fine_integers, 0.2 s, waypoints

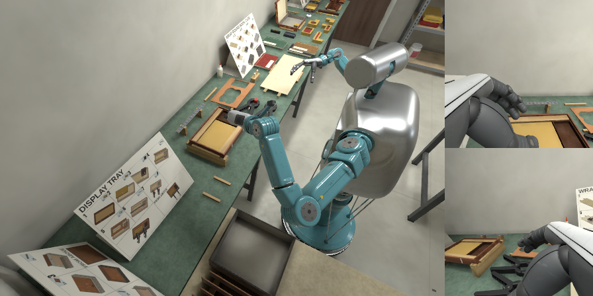R 409 -312 212, 7 83 -55, 99 2 16, 96, tips 15 -12 123, 24 105 124, 6 106 125. L 517 274 333, 19 -69 -70, -98 -22 -5, 37, tips 15 -21 125, 24 -72 125, 6 -72 125. Base. Camera 234 952 1011, 30 -57 -76, -88 -48 1
40857,-31248,21214,-15697,-17527,-10102,9600,1512,-1202,12308,2397,10537,12436,616,10635,12532,51737,27394,33253,19631,-16139,8800,3677,1490,-2066,12454,2397,-7243,12510,611,-7242,12535,0,0,0

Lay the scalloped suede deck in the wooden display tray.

40962,-31418,21106,-15687,-17505,-10104,9600,1500,-1198,12308,2319,10567,12424,623,10635,12532,51847,27201,33241,19661,-16145,8761,3669,1499,-2073,12455,2397,-7247,12508,608,-7234,12530,1290,-2457,453
